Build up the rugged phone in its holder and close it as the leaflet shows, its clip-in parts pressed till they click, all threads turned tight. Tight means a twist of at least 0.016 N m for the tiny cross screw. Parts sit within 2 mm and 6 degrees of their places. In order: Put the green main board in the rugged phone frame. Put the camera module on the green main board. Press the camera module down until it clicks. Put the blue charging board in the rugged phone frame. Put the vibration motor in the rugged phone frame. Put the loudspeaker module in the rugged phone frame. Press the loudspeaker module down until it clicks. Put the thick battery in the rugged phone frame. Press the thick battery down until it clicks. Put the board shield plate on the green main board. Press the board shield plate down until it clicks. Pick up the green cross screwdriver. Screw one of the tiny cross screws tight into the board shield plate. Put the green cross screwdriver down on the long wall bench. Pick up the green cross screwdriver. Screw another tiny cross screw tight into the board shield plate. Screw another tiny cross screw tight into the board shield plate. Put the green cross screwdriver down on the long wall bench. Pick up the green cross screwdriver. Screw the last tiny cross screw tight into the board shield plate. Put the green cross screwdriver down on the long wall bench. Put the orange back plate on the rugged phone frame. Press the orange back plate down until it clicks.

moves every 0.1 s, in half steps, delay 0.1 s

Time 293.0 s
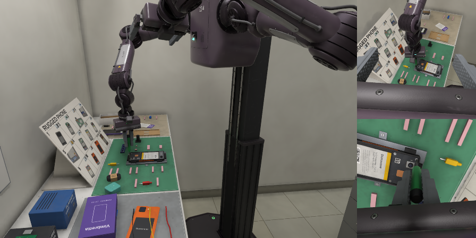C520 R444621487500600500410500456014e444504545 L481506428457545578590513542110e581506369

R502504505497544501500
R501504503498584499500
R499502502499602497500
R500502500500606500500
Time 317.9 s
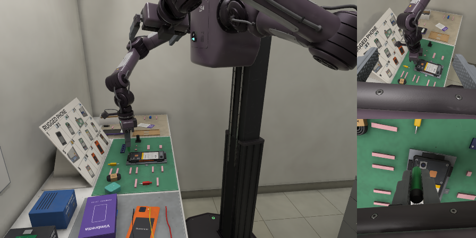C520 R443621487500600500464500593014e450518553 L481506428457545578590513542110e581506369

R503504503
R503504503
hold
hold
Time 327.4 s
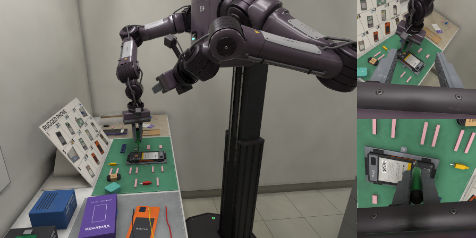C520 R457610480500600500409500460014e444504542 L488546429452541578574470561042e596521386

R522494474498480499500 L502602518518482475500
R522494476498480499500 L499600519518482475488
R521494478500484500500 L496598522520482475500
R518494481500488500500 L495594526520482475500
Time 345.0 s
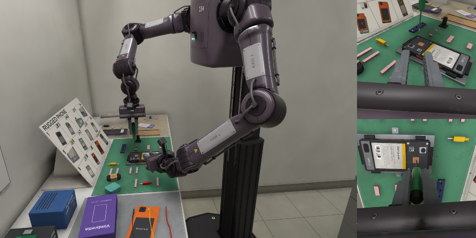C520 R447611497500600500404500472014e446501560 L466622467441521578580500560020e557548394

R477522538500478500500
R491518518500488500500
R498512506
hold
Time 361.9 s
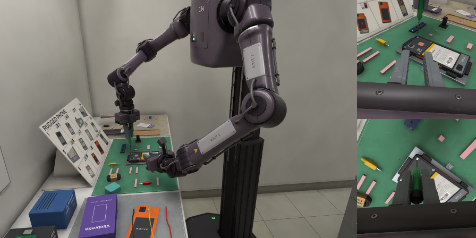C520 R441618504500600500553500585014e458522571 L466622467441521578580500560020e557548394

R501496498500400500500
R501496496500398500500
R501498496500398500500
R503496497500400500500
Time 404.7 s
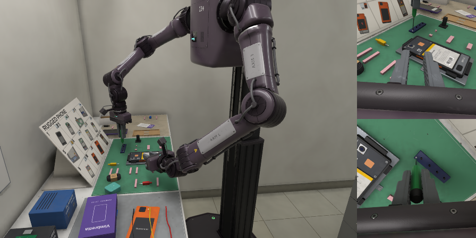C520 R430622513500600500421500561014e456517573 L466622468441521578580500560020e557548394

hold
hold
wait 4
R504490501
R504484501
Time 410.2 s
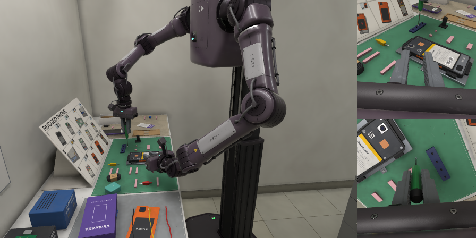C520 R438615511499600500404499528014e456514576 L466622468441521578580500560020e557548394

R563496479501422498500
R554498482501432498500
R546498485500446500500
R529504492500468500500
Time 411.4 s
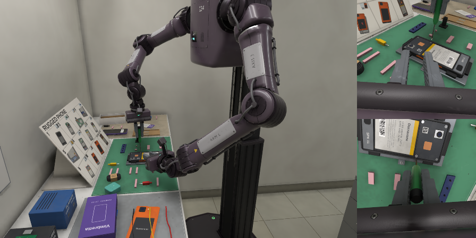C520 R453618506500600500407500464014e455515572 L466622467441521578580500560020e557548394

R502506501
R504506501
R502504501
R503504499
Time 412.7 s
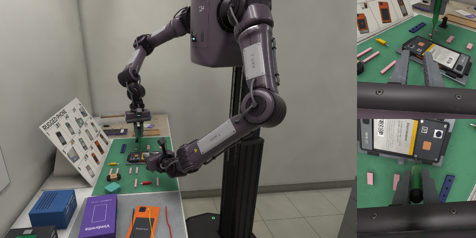C520 R452618506500600500407500464014e455515572 L467622468441521578580500560020e557548394

R504506501
R504506501
R502504501
R502502501
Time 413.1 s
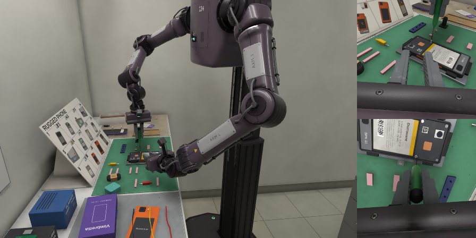C520 R452620506500600500407500464014e455516572 L466622468441521578580500560020e557548394

R502502501
Re495496492
hold
hold
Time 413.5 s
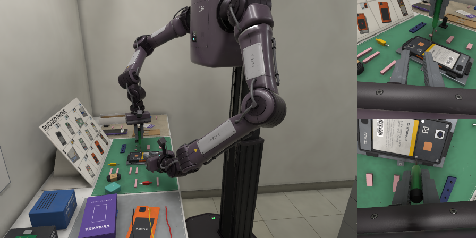C520 R452620506500600500407500464014e455515572 L466622468441521578580500560020e557548394

hold
hold
R502490501
R503482499
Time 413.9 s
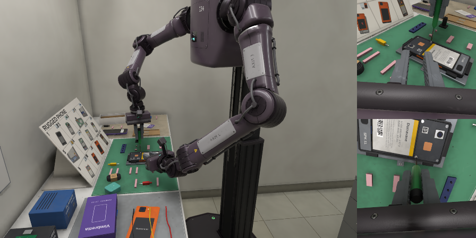C520 R453620506500600500407500464014e454515572 L466622468441521578580500560020e557548394

hold
hold
R502502501
R502504501
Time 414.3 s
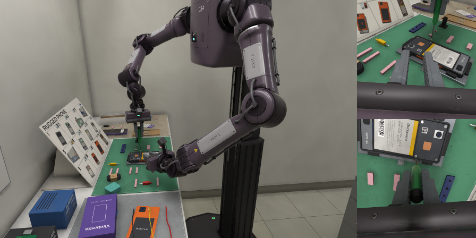C520 R453618506500600500407500464014e454515572 L467622467441521578580500560020e557548394

R502506501
R502506501
R502504501
R502504501
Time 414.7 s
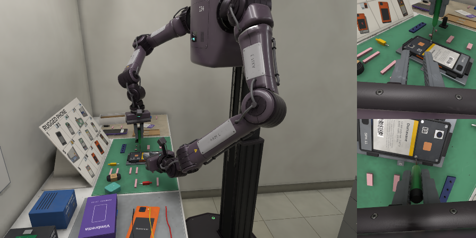C520 R453620506500600500407500464014e454515572 L466622467441521578580500560020e557548394

hold
hold
hold
R502500501
R502502501
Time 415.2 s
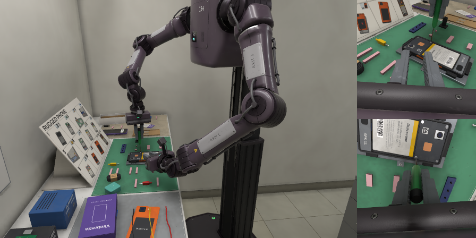C520 R453621506500600500407500464014e455515572 L466622467441521578580500560020e557548394

R502502501
R502502501
hold
hold
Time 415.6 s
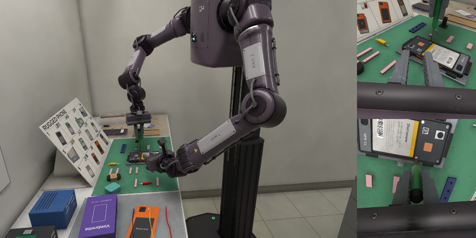C520 R453621506500600500407500464014e455516571 L467622467441521578580500560020e557548394

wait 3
R503502503499506502500
R503502503500544500500
R504502501500584500500
R504502500502602501500
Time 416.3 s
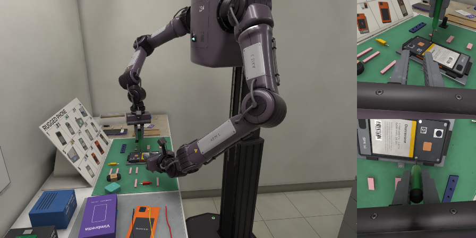C520 R453621506500600499401500487014e456517573 L467622467441521578580500560020e557548394

R504502500500604500500
R504502501498604499500
R504502500498606499500
R505502498500606500500
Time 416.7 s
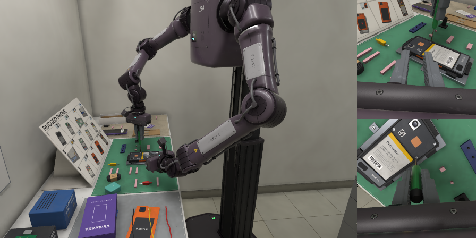C520 R453621506500600500421500561014e460522574 L467622467441521578580500560020e557548394

R503502497500604500500
R503502499498604499500
R503502499498606499500
R501502496500606500500
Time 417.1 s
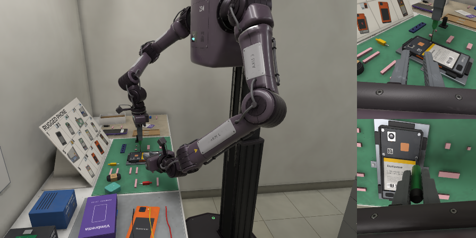C520 R453621505500600500489500599014e463526575 L467622467441521578580500560020e557548394

R501502496500604500500
R501502496500604500500e511516498
R501502498498606499500
R501502498497606501500
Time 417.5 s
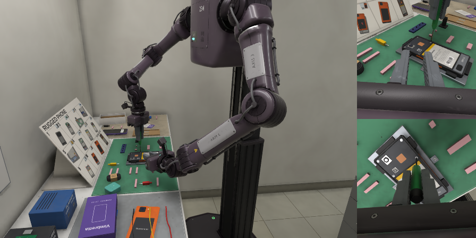C520 R453621505500600501556500583014e465529575 L467622468441521578580500560020e557548394

R501502498499606502500
R499502497500604500500
R498502499498604499500
R499502502497606501500
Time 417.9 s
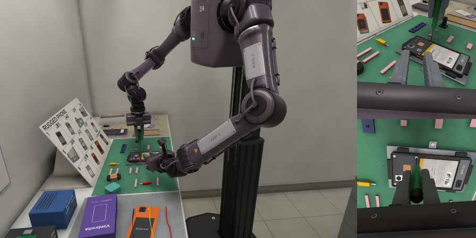C520 R453621505500600501599500517014e469534574 L467622468441521578580500560020e557548394

R499502502499606502500
R497502501500606500500
R499502502500606500500e504504500
R501502503499604502500e499498504
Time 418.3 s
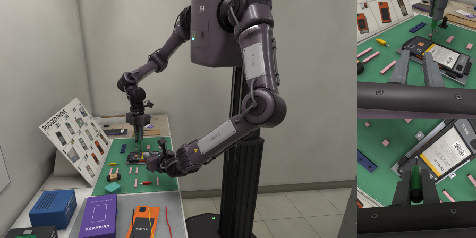C520 R452621505500600500580500440014e473538574 L467622467441521578580500560020e556548394

R501500503499598502500
R499492502500560500500
R500486500500514500500e487486501
R501488496500460500500e461462502
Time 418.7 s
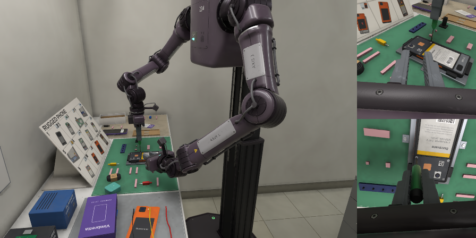C520 R452620505500600500527500404014e473537575 L466622467441521578580500560020e557548394

R501494498500418500500e461462500
R502496501500402500500
R505496498500400500500
R504496500500400500500
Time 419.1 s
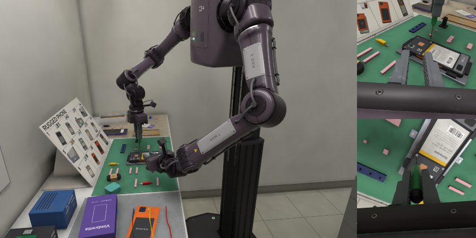C520 R452619505500600500577500437014e466531575 L466622467441521578580500560020e556548394

R504498501500400500500
R504498500500400500500
R504498500500400500500
R503496499500400500500e481480495
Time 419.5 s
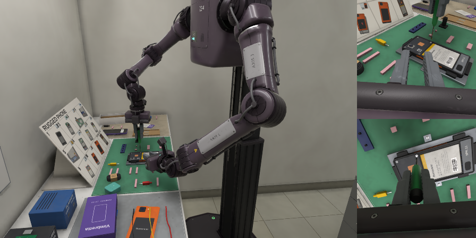C520 R453619505500600500600500509014e464527575 L466622468441521578580500560020e556548394

R504496501499398502500
R506496502499398502500
R504498501500400500500
R503498503500400500500
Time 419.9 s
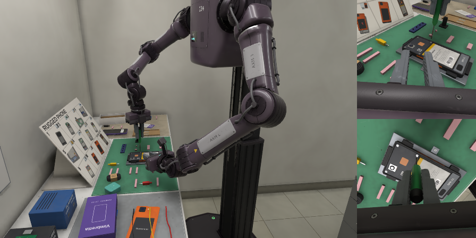C520 R453618505500600500564500577014e460523574 L466622467441521578580500560020e557548394

R503498503500400500500
R501496503500400500500
R501496503500398500500
R501496503500398500500
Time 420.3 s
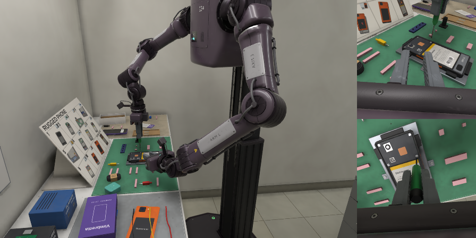C520 R453618505500600500492500600014e458520574 L466622467441521578580500560020e557548394

R503498503499400502500
R503498503499400502500
R501498503500400500500
R499496502500400500500
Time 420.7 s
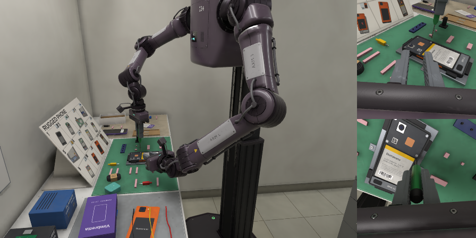C520 R453618506500600500424500565014e455516573 L467622468441521578580500560020e557548394

R499496502500398500500
R499498502500398500500
R500498500500404500500
R500500500500428500500
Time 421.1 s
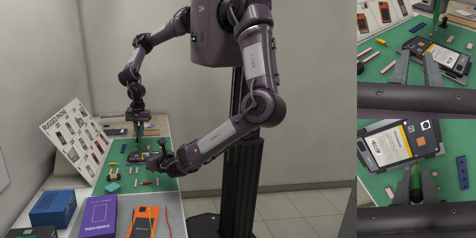C520 R453618506500600500400500503014e454513572 L466622467441521578580500560020e557548394

R502504501500454500500
R502504501500478500500
R502502501500494500500
hold
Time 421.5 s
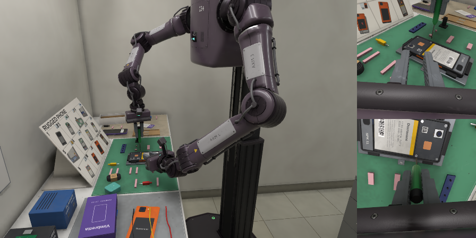C520 R453618506500600500407500464014e452511570 L466622468441521578580500560020e557548394

hold
R504502501499490502500
R504506500501480503500
R501506498502486501500
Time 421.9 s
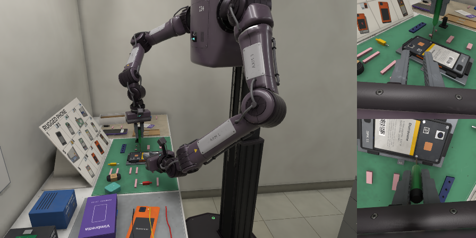C520 R453619506499600500410500457014e452512570 L467622468441521578580500560020e557548394

R500506500500496500500
R501506503
R503506503
R504504501
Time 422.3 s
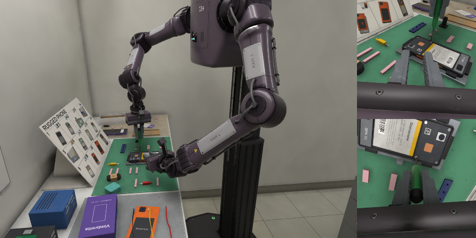C520 R453621506500600500411500455014e452512570 L466622467441521578580500560020e557548394

R504502500500506500500
R504504500500544500500
R506504502498586499500
R504502501498604499500e512518509
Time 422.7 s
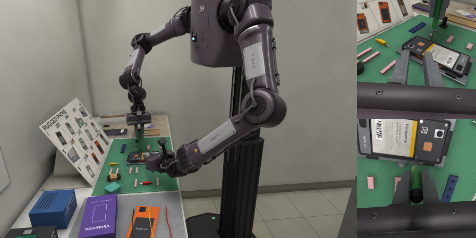C520 R453621506499600500401499487014e454514571 L467622467441521578580500560020e557548394

R504502500500606500500
R504502500500608500500
R504502501498608499500
R503502499498606499500
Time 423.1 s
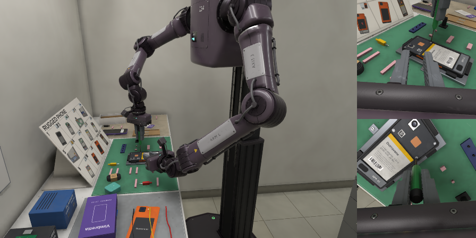C520 R453621506499600500423500564014e457519573 L466622467441521578580500560020e557548394

R503502497500606500500
R503502497500608500500
R501502498498608499500
R501502498498606499500
